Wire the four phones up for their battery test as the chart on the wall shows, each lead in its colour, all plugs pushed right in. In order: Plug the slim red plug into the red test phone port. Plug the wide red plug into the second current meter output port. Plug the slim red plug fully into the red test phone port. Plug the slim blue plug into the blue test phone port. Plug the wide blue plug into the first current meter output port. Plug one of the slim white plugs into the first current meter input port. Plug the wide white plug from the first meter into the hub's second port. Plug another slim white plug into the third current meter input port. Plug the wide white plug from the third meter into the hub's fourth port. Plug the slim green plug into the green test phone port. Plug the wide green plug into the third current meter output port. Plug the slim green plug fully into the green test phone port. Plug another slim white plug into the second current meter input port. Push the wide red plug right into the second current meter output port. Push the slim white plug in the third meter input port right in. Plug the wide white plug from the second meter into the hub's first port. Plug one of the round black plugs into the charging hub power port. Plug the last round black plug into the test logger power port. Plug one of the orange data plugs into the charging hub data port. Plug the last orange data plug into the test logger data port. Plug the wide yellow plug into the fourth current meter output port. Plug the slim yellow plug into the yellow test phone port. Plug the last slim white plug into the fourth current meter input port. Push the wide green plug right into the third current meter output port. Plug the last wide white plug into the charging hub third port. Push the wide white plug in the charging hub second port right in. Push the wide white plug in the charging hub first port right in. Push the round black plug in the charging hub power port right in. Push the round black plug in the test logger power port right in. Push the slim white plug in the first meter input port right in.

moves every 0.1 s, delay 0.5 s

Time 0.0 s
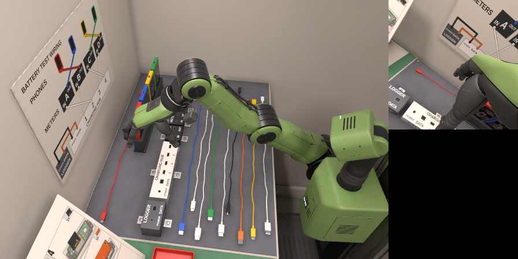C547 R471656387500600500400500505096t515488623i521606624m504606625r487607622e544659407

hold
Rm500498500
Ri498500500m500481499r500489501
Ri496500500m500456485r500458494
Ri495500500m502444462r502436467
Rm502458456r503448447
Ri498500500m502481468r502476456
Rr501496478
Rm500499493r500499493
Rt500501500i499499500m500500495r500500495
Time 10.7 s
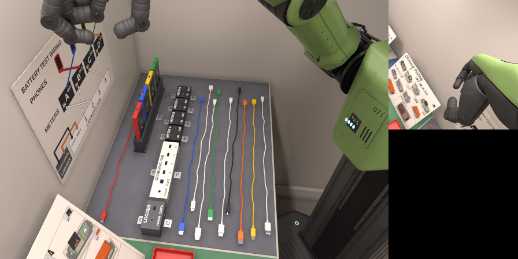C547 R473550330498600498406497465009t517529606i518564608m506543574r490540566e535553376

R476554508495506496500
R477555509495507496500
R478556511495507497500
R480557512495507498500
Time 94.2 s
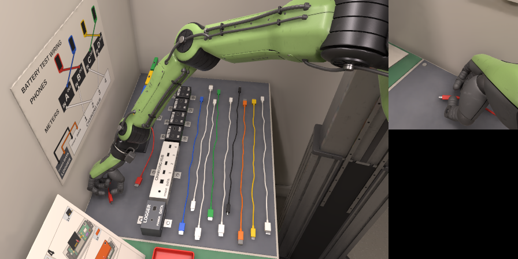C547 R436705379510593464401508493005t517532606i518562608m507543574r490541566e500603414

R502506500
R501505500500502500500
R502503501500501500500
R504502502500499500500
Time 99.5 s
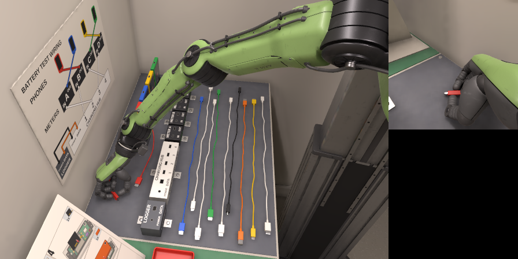C547 R441708380514591460405500468004t518533606i518561608m507543575r490540566e505613411

hold
hold
R500499500500500500500
hold
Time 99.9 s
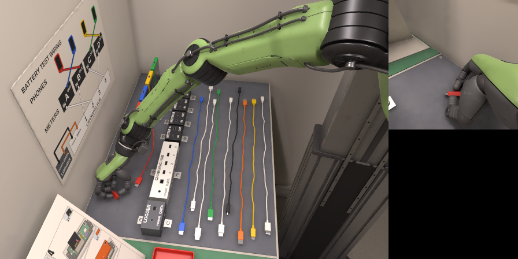C547 R441708380514591460406500466004t518533606i518561608m507543575r490540566e505612411

R500499501t500503500i500498500
R501498504500500499500t500502499i500497499m500500499
R500496506500499499500t500502500i500498500
R500494508500499499500t500501499i500498499
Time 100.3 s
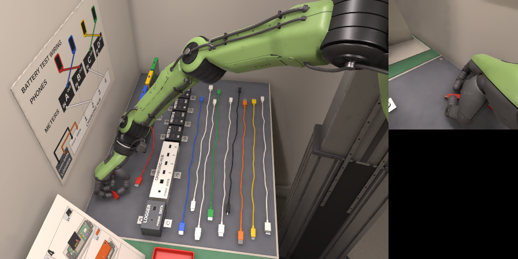C547 R440707379515591461406500465004t518533606i518561608m507543575r490540566e504611411

R500494508500499498500t500501500i500499500
Ri500498499
R500499501i500500501m500500501
hold
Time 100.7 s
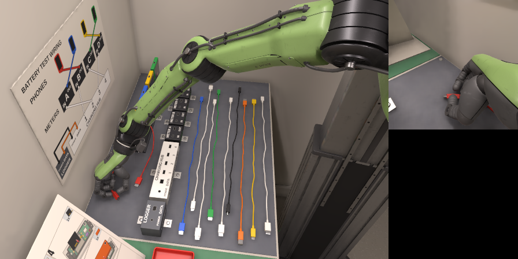C547 R440706380516591461406501465002t518534606i518559608m507543574r490540566e504610412

hold
hold
R499500496501498502500
R499500492501496503500
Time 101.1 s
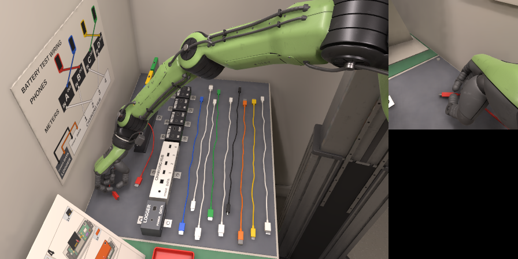C547 R440704383518590461407503464000t518536606i518558607m507543574r490540566e503608413

R499501493501498502500
R500503497501501501500
R501504499
R501505501500502501500
R502504502500501500500
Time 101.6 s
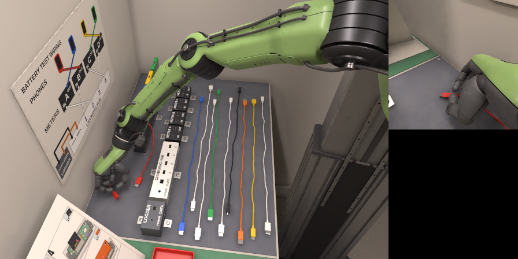C547 R440704382517591462407501462000t518536606i518558608m507543574r490540566e503609412

R504502503500499500500
R505501503
R504502503500499500500
R503502502
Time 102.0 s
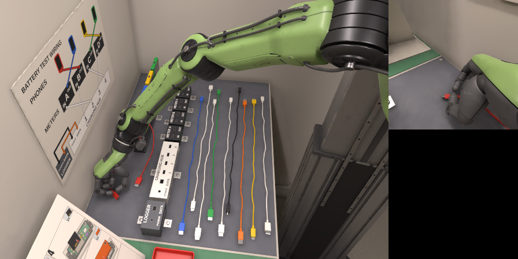C547 R440706381515591463407500462000t518536606i518558608m507543574r490540566e503609412

R502502501i500500499
hold
R500501500500501500500
R500501500
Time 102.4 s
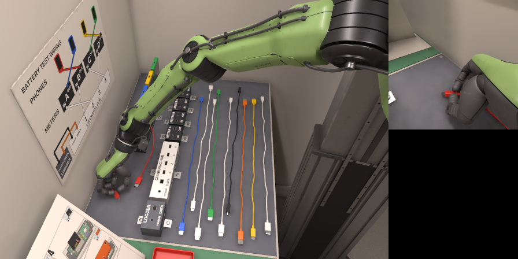C547 R441707382516591463408500462000t518536606i518558608m507543574r490540566e504610412

hold
Ri500501501
hold
hold
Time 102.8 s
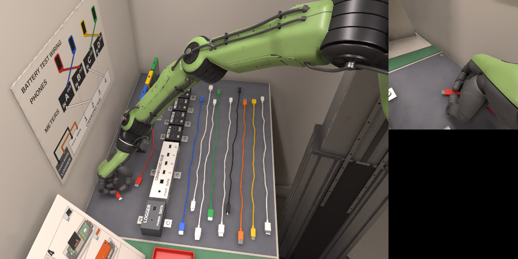C547 R442707382516591463408500462000t518536606i518558607m507543574r490540566e505611412

R500500499i499501501
R499500498500501500500
R498500497i499501502
R498500498500501500500
R499501499500501500500i499502502
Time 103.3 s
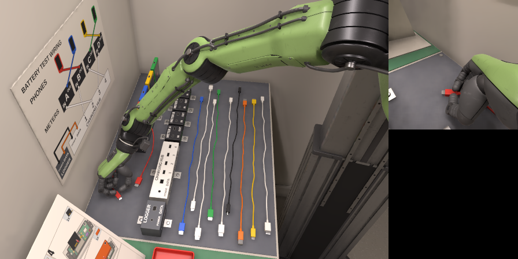C547 R442708382515591462407500462000t518536606i519558607m507543575r490540566e505611412

hold
hold
R500501499500501500500t500498500i499504501
Ri499505501
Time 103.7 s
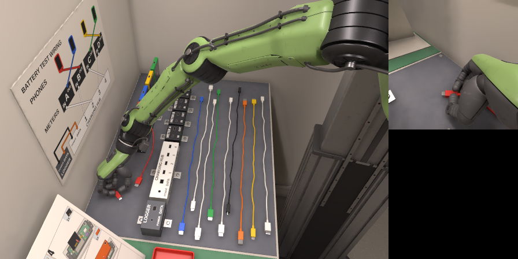C547 R441708382515591462407500463000t518536606i518558608m507543575r490540566e505611412

R500501499i499505502
R500502500i499504502
R500502500501501500500
R501503501i499502502
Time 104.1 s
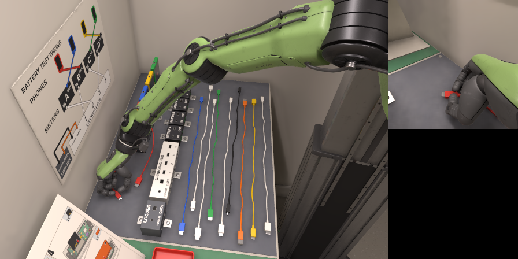C547 R441708382514591462407500464000t518536606i518557608m507543575r490540566e505611412

R501503501500501500500
R500502500i500498499
R500501499500501500500i501497498
hold
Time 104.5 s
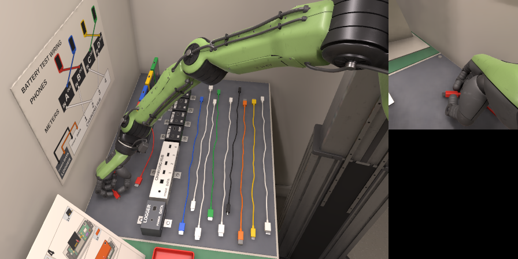C547 R441708381514591462406500465003t517534606i518562608m507543575r490540566e505612411

hold
Rt500499500
Rt500502499i500497499m500500499r500501499
Rt501504498i501495498m500500497r500500497
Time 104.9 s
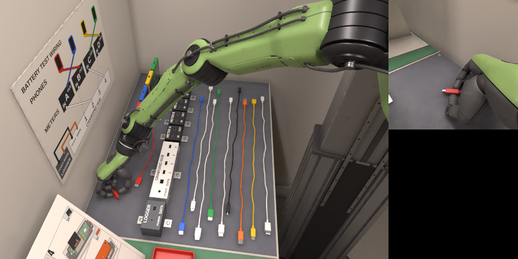C547 R441709381513592462406500466004t518534606i518562609m507543575r490540566e505612411

Rt501506498i501494498
Ri501495498m500500497r500500497
Rt500504499m500500497r500500497
Ri501496498m500500497
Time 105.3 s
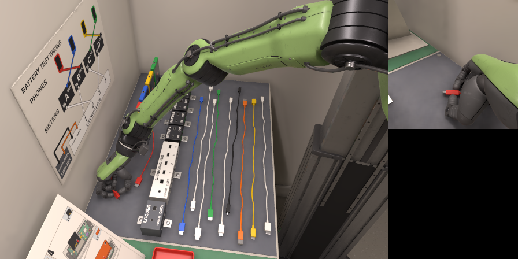C547 R441709381513592462406500467003t518533606i518560608m507543575r490540566e505612411

Rm500500497r500500497
Rt500504499i500495498m500500497r500501497
Rm500500497
Rm500500497r500501498
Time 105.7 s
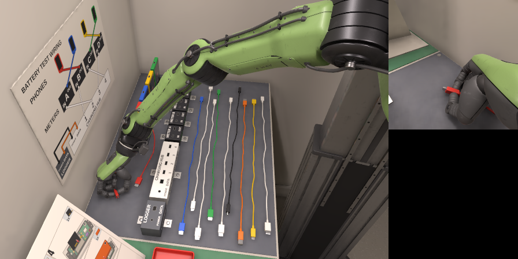C547 R441709381513592462406500467000t518537605i519557607m507543571r490540562e505612411

Ri501494497m500500497r500501498
hold
R497499499500501500500
R493497497500503501500t500505498m500501499r500501499
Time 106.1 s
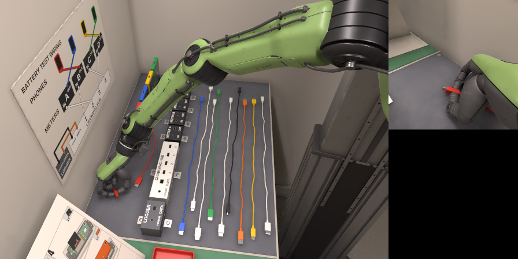C547 R441709381513592462406500467000t518538605i519557607m507544567r490541559e505612411

R488497495500505501500
R487499494500507501500
R489501495500507501500
R493502496501506501500
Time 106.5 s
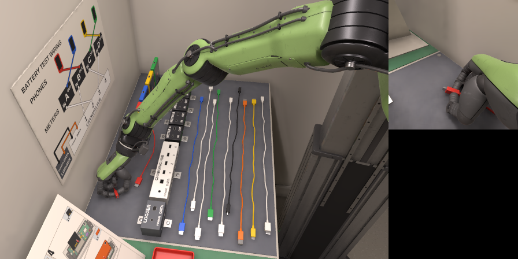C547 R441709381513592462406500467000t518538605i519556607m507544564r490542556e505612411

hold
R499500499
hold
hold
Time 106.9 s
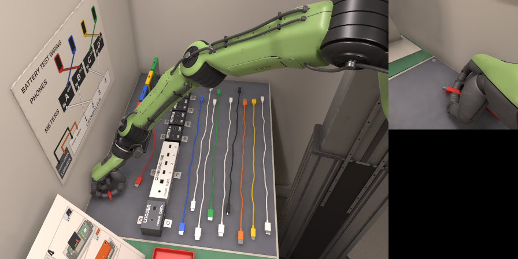C547 R436708379509592461403499475000t518538605i519556608m507544563r490543556e504613410

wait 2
Rt500502499i500497498
Rt500499500i500499500
Rt500498500i500502500
Rt500497500i500503500
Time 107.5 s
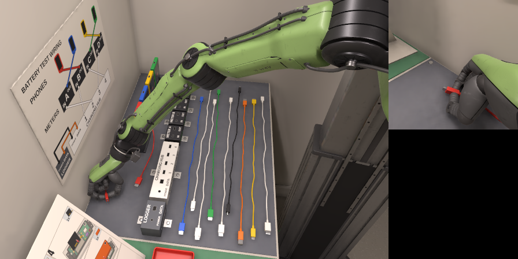C547 R434709379507592462402498479000t518538605i519556608m507544563r490543556e504613409

Rt500496501i499504499
Rt500493501i499507500m500499503r500499502
Rm500500506r500499505
Rm500498507r500499506
Rm500500506r500499506
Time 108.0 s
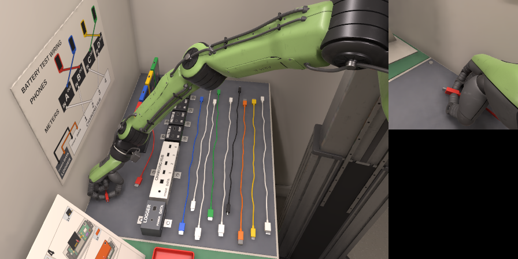C547 R434709379507592462402498479000t517536605i518558608m507544563r490543556e504613409

Rt500499500m499500505r500499505
Rr500499504
R500500500m500500502
R500498500499499500500m500500501
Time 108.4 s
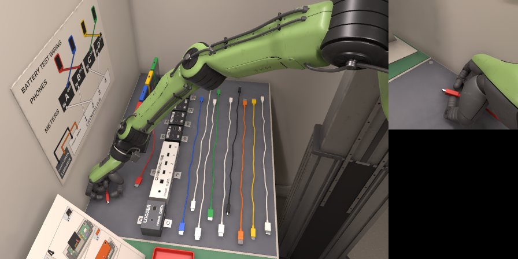C547 R434709378507592462402498479010t517530606i518565608m507544567r490542559e504613409

R500494500499497500500m500500501
R499490501500496499500
R498488504500495499500
R498486506500495499500
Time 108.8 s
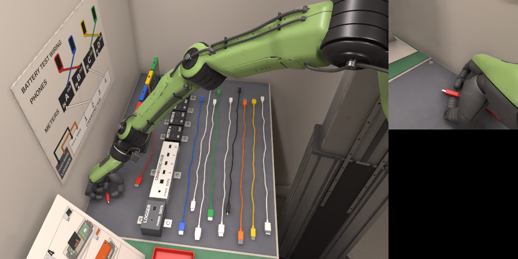C547 R434709378507592462402498479011t517528606i517565608m506543573r490540565e504613409

R497486506500494499500
R497488505i500501500
R496492504500498500500r500500501
hold
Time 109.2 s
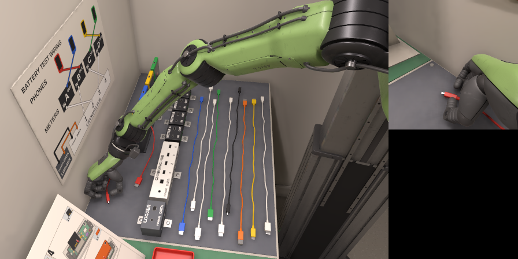C547 R434706379509592461403499474011t517528606i517565608m506543574r490540566e503612409

R496495502501499499500
R496494503
hold
hold
